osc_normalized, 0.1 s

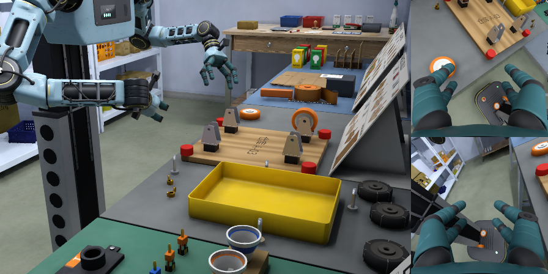R 265 -76 957, -33 85 -42, 90 15 -40, 47, tips 19 -31 131, 19 33 131, -19 32 131, -19 -32 131. L 371 252 976, 45 -56 -69, -59 -77 25, 85, tips 18 51 131, 19 -50 131, -19 -51 131, -19 51 131. Base. Camera 908 -1180 1316, -36 87 -34, 92 38 -1

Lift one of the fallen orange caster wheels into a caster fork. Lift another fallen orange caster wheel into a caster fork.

[-0.102, -0.055, -0.094, -0.176, 0.121, -0.063, 0.59, 0.000, 0.000, 0.000, 0.000, -0.007, 0.000, 0.000, -0.007, 0.000, 0.000, 0.007, 0.000, -0.096, -0.083, -0.120, 0.055, 0.105, 0.044, -0.52, 0.000, 0.000, 0.000, 0.000, 0.000, 0.000, 0.000, 0.000, 0.000, 0.000, 0.000, 0.000, 0.000, 0.000, 0.000]
